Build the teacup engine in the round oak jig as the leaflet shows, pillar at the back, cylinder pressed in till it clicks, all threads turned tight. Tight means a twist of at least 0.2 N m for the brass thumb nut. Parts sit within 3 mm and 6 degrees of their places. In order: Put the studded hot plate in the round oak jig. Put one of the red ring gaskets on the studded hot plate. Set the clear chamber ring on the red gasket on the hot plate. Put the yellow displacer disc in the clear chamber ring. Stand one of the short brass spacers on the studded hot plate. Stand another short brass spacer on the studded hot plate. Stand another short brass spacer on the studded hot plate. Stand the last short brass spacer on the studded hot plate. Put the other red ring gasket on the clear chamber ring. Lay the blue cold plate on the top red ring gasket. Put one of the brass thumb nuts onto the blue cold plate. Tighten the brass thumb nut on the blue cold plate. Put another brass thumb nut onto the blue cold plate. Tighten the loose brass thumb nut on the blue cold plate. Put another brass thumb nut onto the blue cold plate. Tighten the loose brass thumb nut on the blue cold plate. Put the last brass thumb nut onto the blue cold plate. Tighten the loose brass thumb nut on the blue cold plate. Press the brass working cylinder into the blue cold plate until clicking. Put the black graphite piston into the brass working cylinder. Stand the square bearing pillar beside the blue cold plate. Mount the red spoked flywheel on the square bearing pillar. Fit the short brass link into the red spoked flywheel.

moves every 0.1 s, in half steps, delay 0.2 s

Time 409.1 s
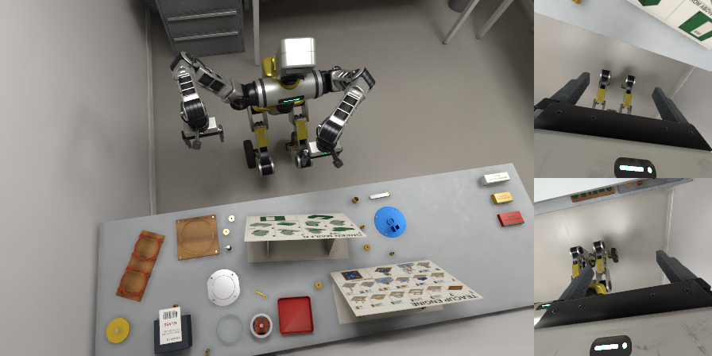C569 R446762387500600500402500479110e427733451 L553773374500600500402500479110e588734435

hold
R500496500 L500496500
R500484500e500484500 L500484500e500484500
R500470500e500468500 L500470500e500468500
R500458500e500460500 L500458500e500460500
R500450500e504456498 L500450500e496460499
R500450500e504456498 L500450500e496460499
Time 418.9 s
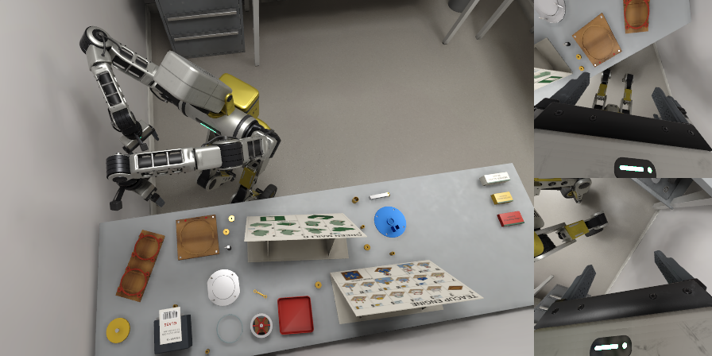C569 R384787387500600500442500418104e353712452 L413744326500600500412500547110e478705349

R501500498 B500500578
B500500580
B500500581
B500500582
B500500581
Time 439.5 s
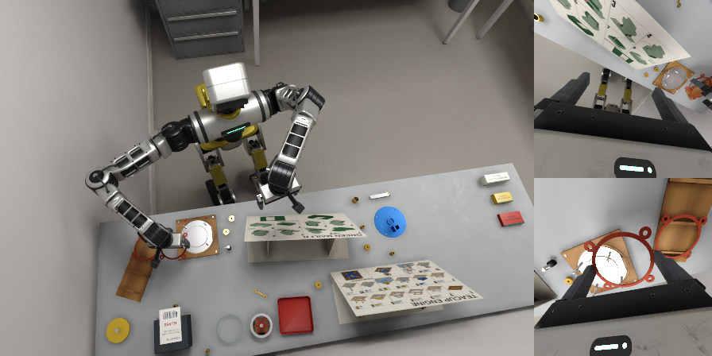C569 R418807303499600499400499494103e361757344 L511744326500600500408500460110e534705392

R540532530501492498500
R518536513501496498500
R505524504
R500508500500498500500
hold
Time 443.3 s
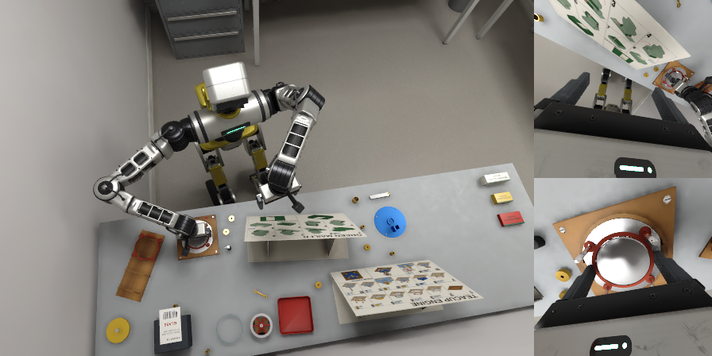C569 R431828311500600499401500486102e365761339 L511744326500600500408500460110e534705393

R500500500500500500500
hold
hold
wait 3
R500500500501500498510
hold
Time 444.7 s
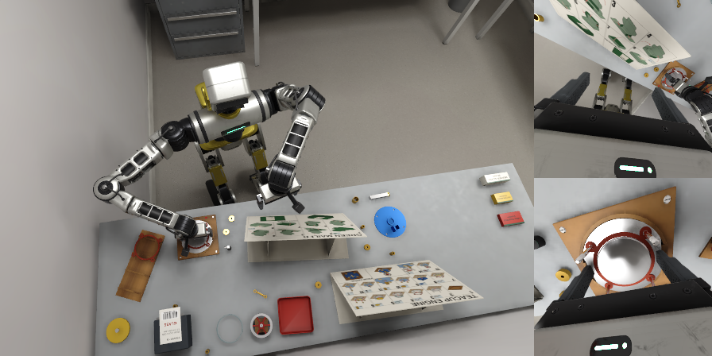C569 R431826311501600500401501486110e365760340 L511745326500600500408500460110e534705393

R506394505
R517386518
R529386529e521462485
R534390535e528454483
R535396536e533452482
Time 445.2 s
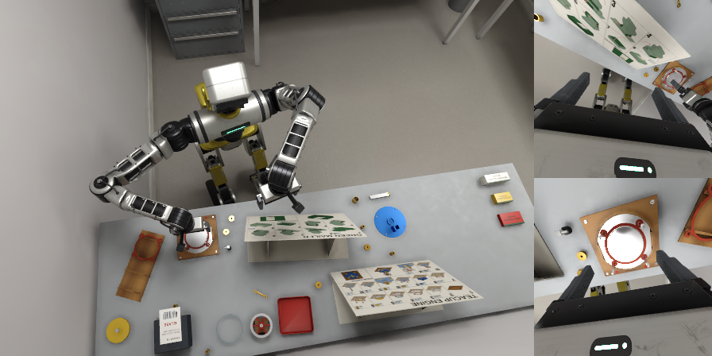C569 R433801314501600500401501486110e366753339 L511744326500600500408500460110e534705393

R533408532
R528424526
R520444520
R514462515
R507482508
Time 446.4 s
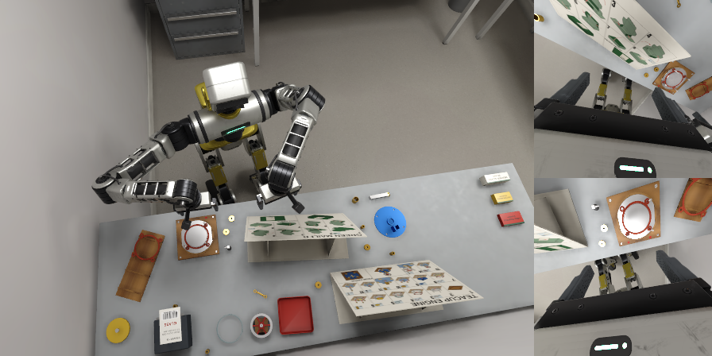C569 R443772324501600500401501485110e376741335 L512744326500600500408500460110e534705393

B500500524
R503500500 B500500531
L502500501 B500500538
B500500545
B500500552
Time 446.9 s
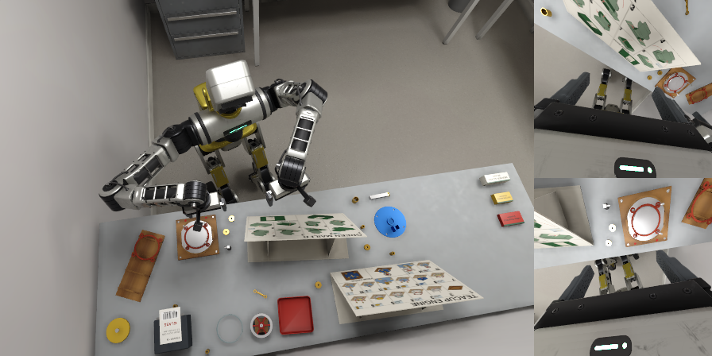C569 R454772322501600500403501476110e385741326 L521745331500600500413500451110e538705400

B500500557
B500500562
B500500568
R502498501 L502500501 B500500572
B500500575
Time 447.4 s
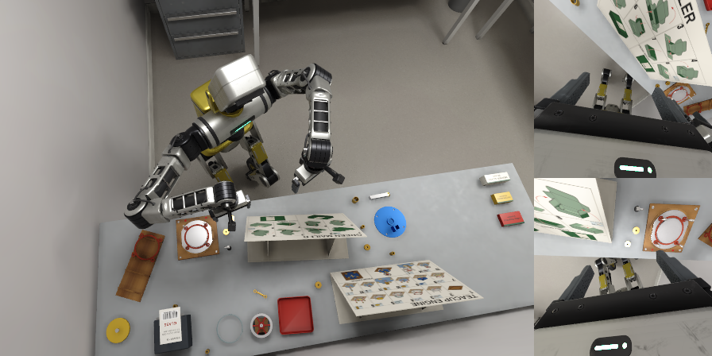C569 R481772324501600500412501452110e410741312 L544744350500600500428500431110e542705418

B500500578
B500500580
B500500582
B500500582
B500500582
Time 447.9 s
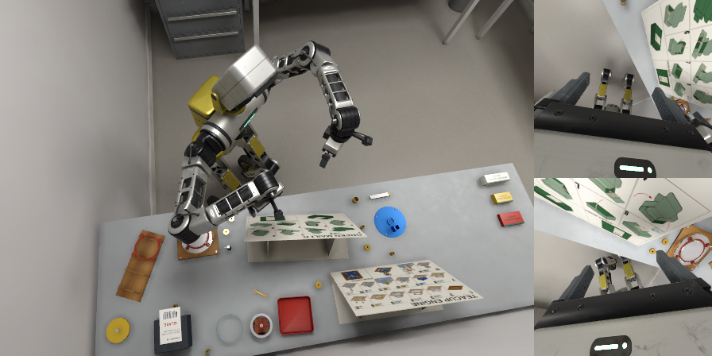C569 R511772334501600500431501428110e447741301 L564744378500600500452500412110e541705442

B500500581
B500500579
B500500576
B500500573
B500500570
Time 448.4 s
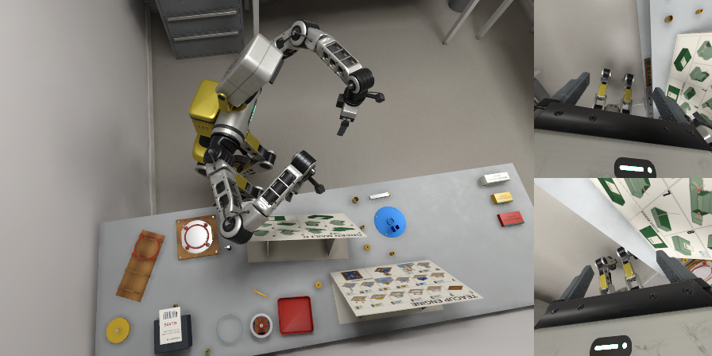C569 R535772351500600501453501412110e486741303 L573744408500600500478500402110e533705465

B500500566
B500500560
B500500554
B500500548
B500500542
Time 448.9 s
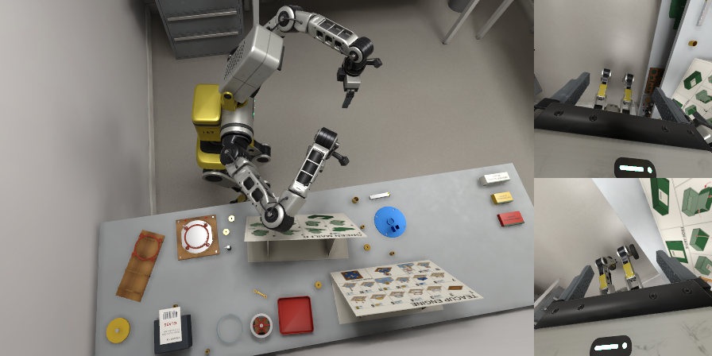C569 R551772371500600501476501403110e516741312 L575744435500600500502500400110e521705481

L500500497 B500500534
R500500497 B500500527
B500500520
B500500512
B499500504
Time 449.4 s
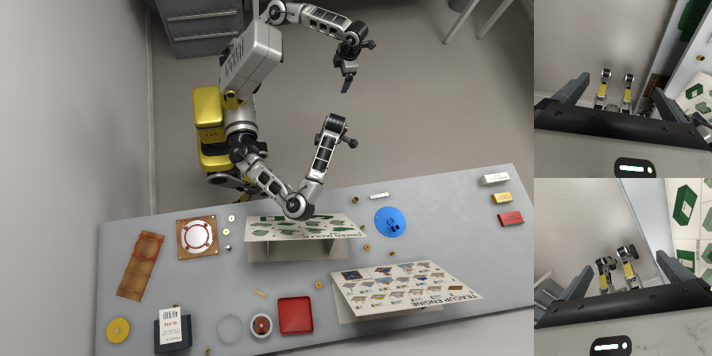C569 R557772382500600501488501401110e529741319 L573744449500600500515500401110e514705488

L501500498 B490500500
B476500500
B461500500
B450500500
B445500500
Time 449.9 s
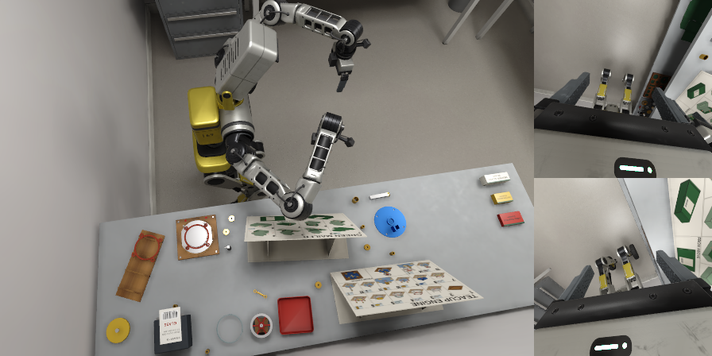C569 R546772381500600501489501401110e521741319 L561745447500600500515500401110e505705487

R498500499 B447500500
B455500500
B467500500
B482500500
B495500497
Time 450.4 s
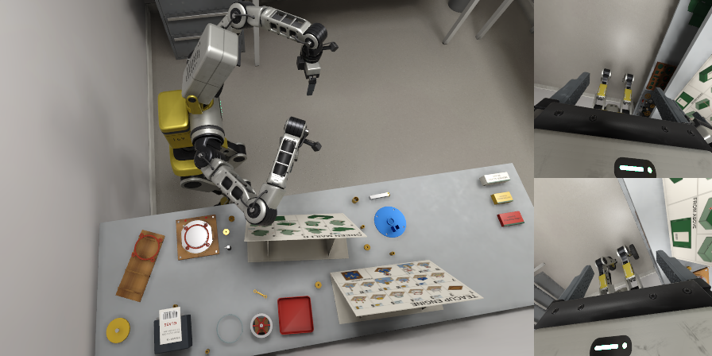C569 R521772377501600501489501401110e495741314 L536744443500600500515500401110e479705483

B502500487
B502500472
B500500458
R497500498 L498498496 B499500447
B500500438
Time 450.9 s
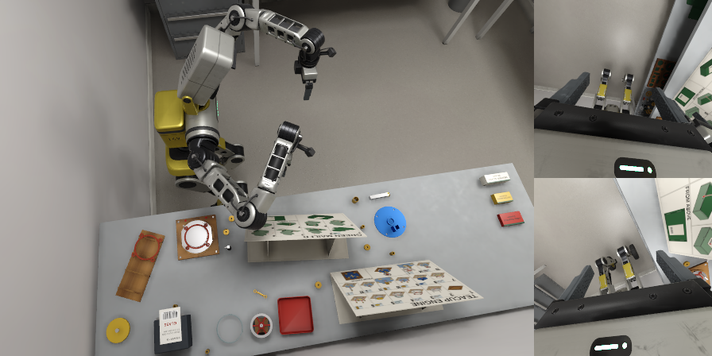C569 R518772370500600501481501402110e485741309 L538745435500600500508500400110e482705478

R500500497 L500502497 B500500431
B500500428
B499500429
B499500432
B500500438
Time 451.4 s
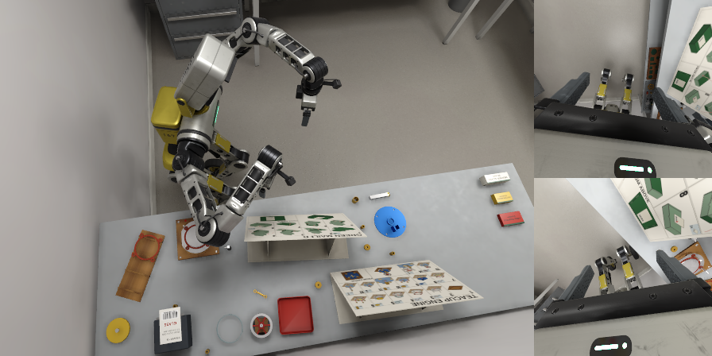C569 R499772345501600501454501411110e454741298 L537745402500600500479500402110e495705461

B500500447
R502500501 L502500501 B500500459
B500500472
R502500501 L500500503 B500500487
R503500502 L502500504
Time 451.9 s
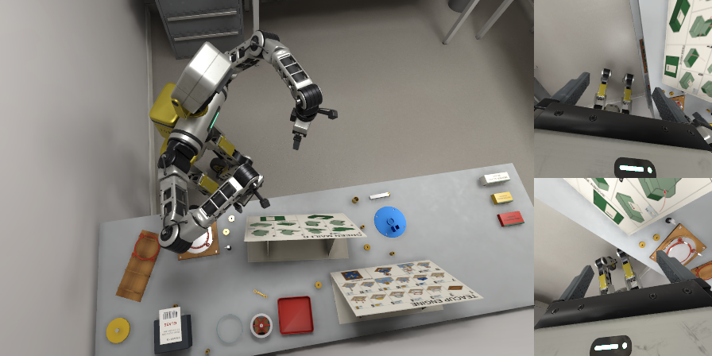C569 R486772335501600501441501419110e431741295 L532744385500600500464500407110e501705448

hold
hold
hold
R481492481499490502500
R464482461499478504500
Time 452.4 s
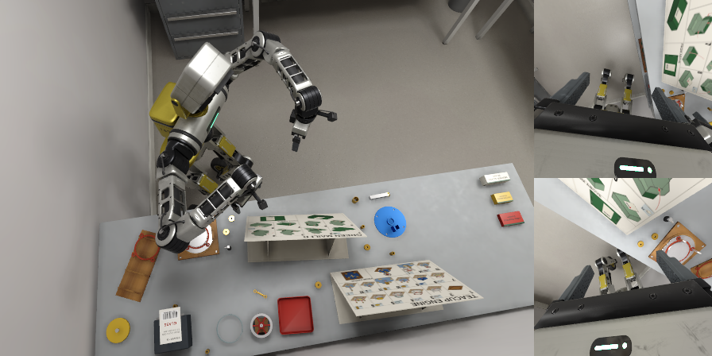C569 R485772335500600500441500419110e431741295 L532744385500600500464500407110e501705448

R458480442498470506500e453506493
R459482427497466508500e448498496
R465486419497464508500e443490500
R474492414497464508500e446482505
R481498411497464508500e457480508
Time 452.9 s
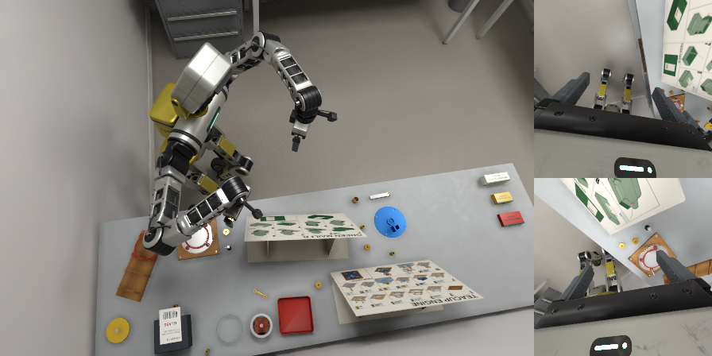C569 R476767319495600498465497406110e418742293 L532744385500600500464500407110e501705448

R484500411497464508500e467482508
R485502409497464508500e476488505
R486506408497464508500e485494504
R488512409494464508500e492502501
R491520411494464508500e497510498
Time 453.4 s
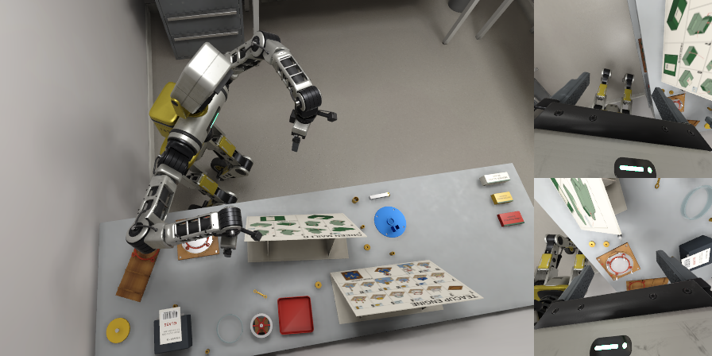C569 R471768294490599494499494400110e409738295 L532744385500600500464500407110e501705448

R493528415495464506500e499516494
R495538416495464506500e499518494
R495546419495462506500e501514496
R498550422494462508500
R500554426494464508500
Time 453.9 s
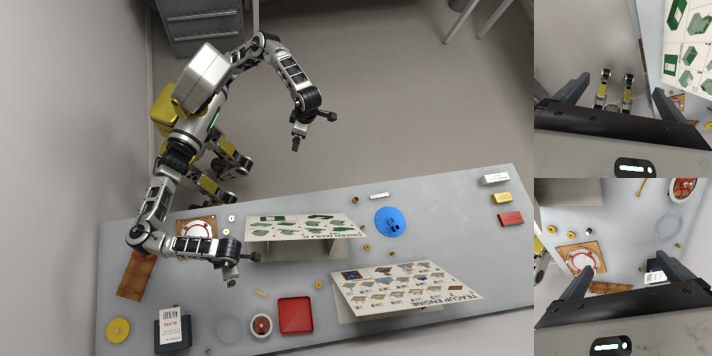C569 R468776271486598487534492406110e408742294 L532745385500600500464500407110e501705448

R500556426497464508500
R500556426497464508500e512522494
R501556428495464506500e513528492
R501556428495464506500e514522495
R500554426495464506500e522520494
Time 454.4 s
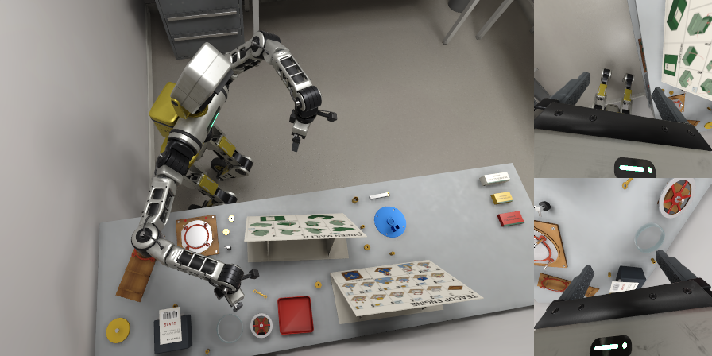C569 R468793249485597479566494425110e411747292 L532744385500600500464500407110e501705448

R502554427495462506500
R502558427495462506500
R502558430495464506500
R503560435496464505500
R504560451496466505500
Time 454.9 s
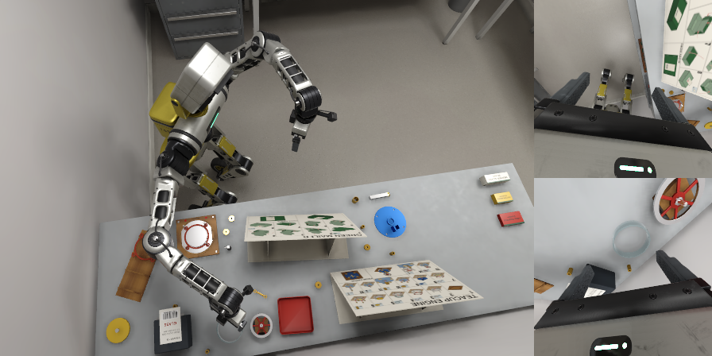C569 R467808229487595471588498452110e419751291 L532744385500600500464500407110e501705448

R504560471496472505500
R505552486498482503500
R504538495499492502500
R503520500
R502506501498498499500
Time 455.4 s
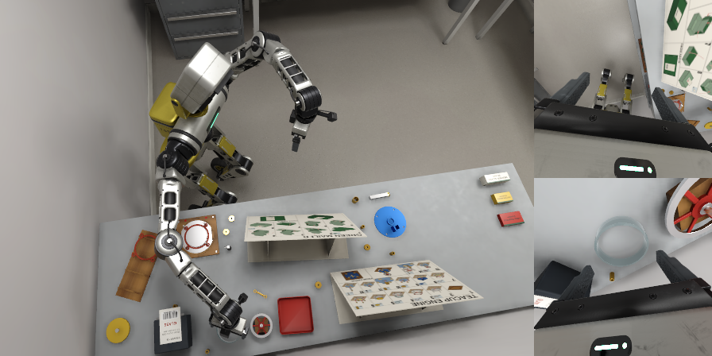C569 R468821223489594468595501469110e424756291 L532744385500600500464500407110e501705448

hold
hold
hold
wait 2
R499518502
R500534503
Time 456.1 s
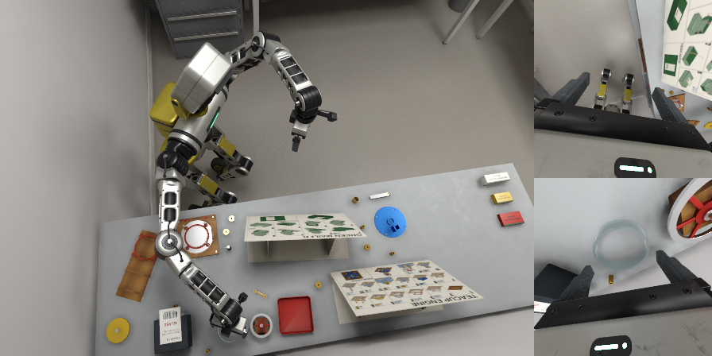C569 R468822223490594467595500470110e423757291 L532744385500600500464500407110e501705448

R502536501
R502528501
R502516501
hold
hold
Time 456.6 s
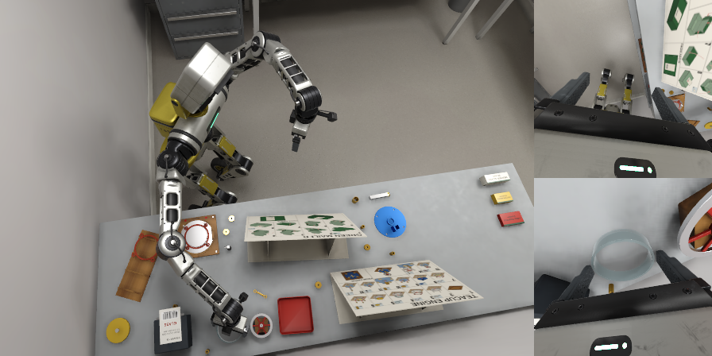C569 R468829224489594467595500470110e424759291 L532744385500600500464500407110e501705448

R500500500500500500485
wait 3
R500500500500500500494
hold
hold
R499472502502504501500
R500442507502510501500
